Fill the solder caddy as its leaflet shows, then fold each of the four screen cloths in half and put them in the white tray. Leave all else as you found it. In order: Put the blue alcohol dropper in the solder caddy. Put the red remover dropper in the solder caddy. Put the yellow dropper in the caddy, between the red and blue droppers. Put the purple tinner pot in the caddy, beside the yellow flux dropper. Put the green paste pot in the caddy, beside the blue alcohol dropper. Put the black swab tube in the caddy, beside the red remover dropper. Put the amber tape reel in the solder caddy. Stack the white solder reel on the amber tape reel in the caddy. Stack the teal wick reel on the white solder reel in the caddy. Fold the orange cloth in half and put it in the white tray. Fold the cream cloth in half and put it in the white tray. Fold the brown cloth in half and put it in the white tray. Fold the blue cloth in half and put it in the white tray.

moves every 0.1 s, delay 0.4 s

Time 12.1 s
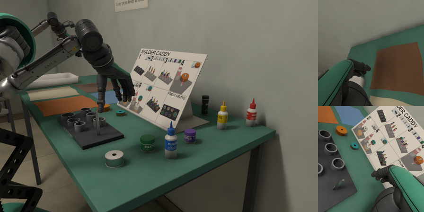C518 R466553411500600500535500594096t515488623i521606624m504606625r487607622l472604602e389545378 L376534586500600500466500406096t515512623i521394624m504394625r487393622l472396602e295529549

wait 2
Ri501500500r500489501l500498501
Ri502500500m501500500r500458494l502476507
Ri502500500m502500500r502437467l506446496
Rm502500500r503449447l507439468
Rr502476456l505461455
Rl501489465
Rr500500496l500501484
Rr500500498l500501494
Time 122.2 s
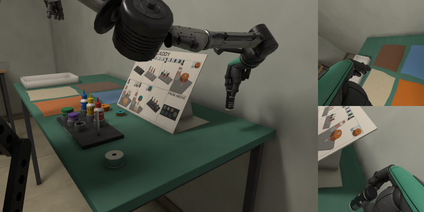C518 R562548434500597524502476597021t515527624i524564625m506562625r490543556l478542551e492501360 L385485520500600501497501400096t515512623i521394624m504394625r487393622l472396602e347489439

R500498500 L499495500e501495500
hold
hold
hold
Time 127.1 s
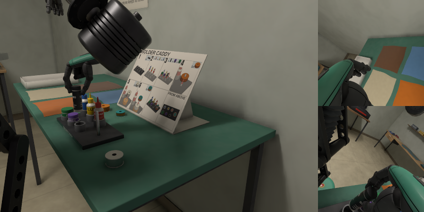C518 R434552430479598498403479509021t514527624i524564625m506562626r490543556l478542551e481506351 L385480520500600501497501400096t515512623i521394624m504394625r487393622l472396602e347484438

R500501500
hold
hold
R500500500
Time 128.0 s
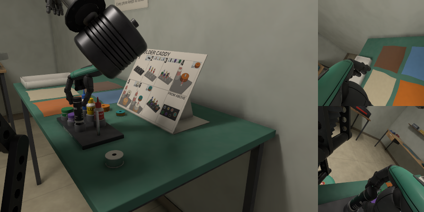C518 R434558430478598499403478510021t514527624i524564625m506562626r490543556l478542551e480507351 L385480520500600501497501400096t515512623i521394624m504394625r487393622l472396602e347484438

hold
hold
hold
R499501501
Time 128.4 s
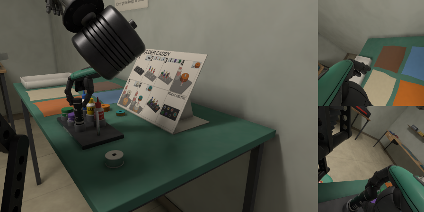C518 R434559430478598501403478509021t514527624i524564625m506562626r490543556l478542551e479508350 L385480520500600501497501400096t515512623i521394624m504394625r487393622l472396602e347484438

R499503501
R500504501 L500500500
R500504500
R500504500
R500505500
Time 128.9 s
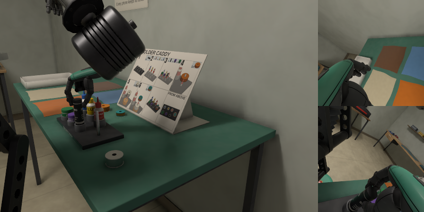C518 R434560431478598502403478509021t514527624i524564625m506562626r490543556l478542551e479508350 L385480520500600501497501400096t515512623i521394624m504394625r487393622l472396602e347484438

R500505500
R500505500t502514496m500494497
R500506500
R500506500
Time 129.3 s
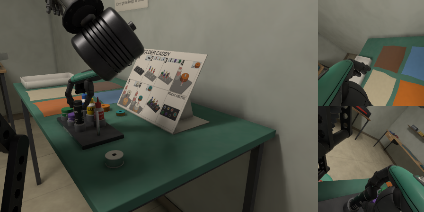C518 R434562431478598502403478509021t514527624i524564625m506562626r490543556l478542551e478508351 L385480520500600501497501400096t515512623i521394624m504394625r487393622l472396602e347484438

R499506500
R500506500
R500504500
hold
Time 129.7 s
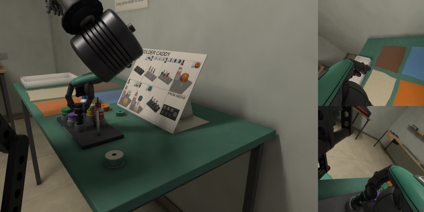C518 R434564431478598501403478509021t515527624i524564625m506562625r490543556l478542551e478509351 L385480520500600501497501400096t515512623i521394624m504394625r487393622l472396602e347484438

hold
Rt501511497i499495498m500496498
Rt500504499i500498499m500499499
Rt500499500i500501500m500501500
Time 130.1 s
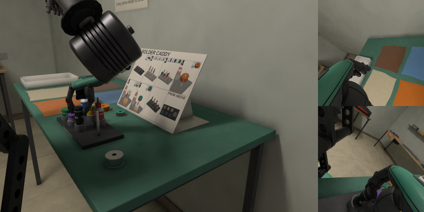C518 R434566431478598501403478509021t515527624i524564625m506562625r490543556l478542551e477510351 L385480520500600501497501400096t515512623i521394624m504394625r487393622l472396602e347484438

Rt500499500i500501500m500501500
Rt500498500i500502500m500502500
Rt500498500i500503500m500502500
Rt500495500i500506500m500507500r500499501l500499501
Rt500492500i500509500m500512500r500499502l501497503
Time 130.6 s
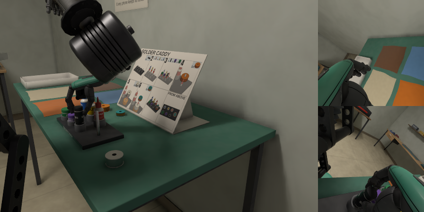C518 R434566431478598501403478509024t515526624i524566625m506563625r490543556l478542551e477509351 L385480520500600501497501400096t515512623i521394624m504394625r487393622l472396602e347484438

Rt500494500r500498506l501498505
Rr500499504
Rl500500503
Rr500498503
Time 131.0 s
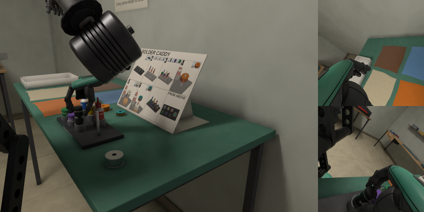C518 R434566431478598502403478509032t515522624i524570625m506568625r490542556l478541551e477509351 L385480520500600501497501400096t515512623i521394624m504394625r487393622l472396602e347484438

R500499500r500498503l500500502
R500497500r500499503
R500493500r500500502l500500502
R500487499
R500481499r500501501l500500502
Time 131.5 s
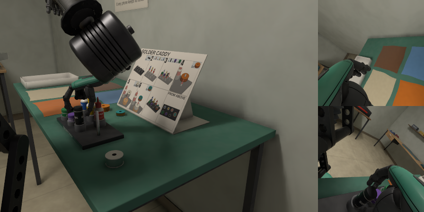C518 R434566431478598502403478509044t515517624i524576625m506577625r490539563l478539557e477509351 L385480520500600501497501400096t515512623i521394624m504394625r487393622l472396602e347484438

R500474500r500501501
R500469501500501499500
R500466505500502497500
R501467511500503494500t500497500i500503500m501503500l501500500
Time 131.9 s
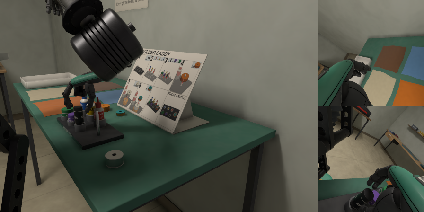C518 R434561431478598502403478509044t515517624i524576625m506577625r490539565l478539559e479508350 L385480520500600501497501400096t515512623i521394624m504394625r487393622l472396602e347484438

R503478523499504494500t500492500i500509500m501508500
R504491533499505494500t500486500i500514500m500513500
R505499538499504495500t500486500i500514500m500514500
R505500538500504497500 L500500501499500500500
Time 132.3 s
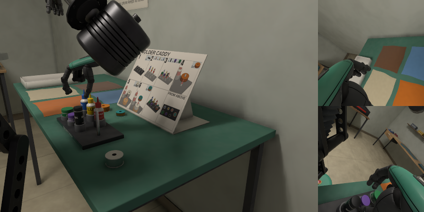C518 R434547433483599503402483511045t515517624i524577625m506577625r490540566l478539560e482505352 L385480520500600501497501400096t515512623i521394624m504394625r487393622l472396602e347484438

R505500538500503497500
R505500538500503497500m500501500
R504500538500503497500
R503501538501503498500
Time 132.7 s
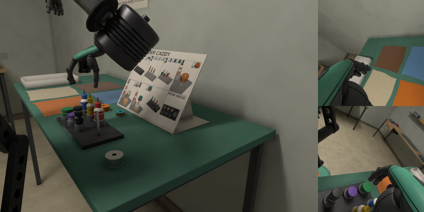C518 R436545446490599501402490517073t515503625i524591625m506591626r490540566l479539560e485506363 L385480520500600501497501400096t515512623i521394624m504394625r487393622l472396602e347484438

R503503538501504498500
R502506537500504497500
R501510536500504497500
R500514535500504498500
